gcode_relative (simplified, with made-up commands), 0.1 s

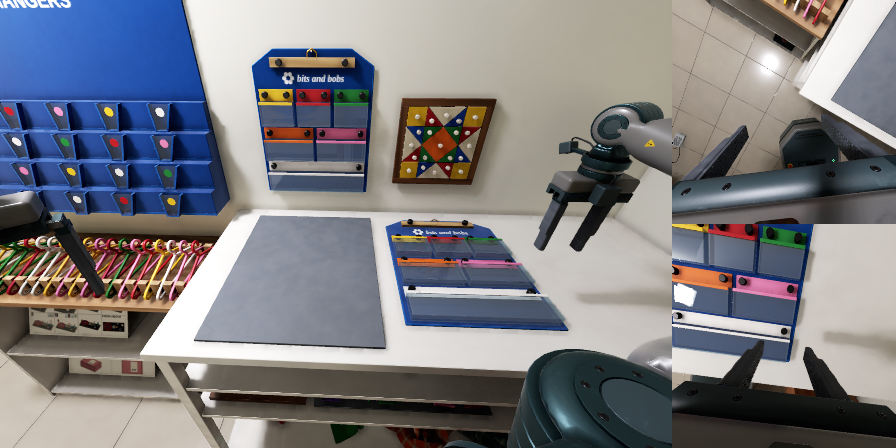R 235 -744 973, 0 0 -100, -61 -80 0, 70. L 608 156 1018, 0 0 -100, 0 -100 0, 128. Base. Head -35 33. Camera 126 -53 1343, 69 -48 -55, -57 -82 0

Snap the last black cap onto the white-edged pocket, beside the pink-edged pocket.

M2
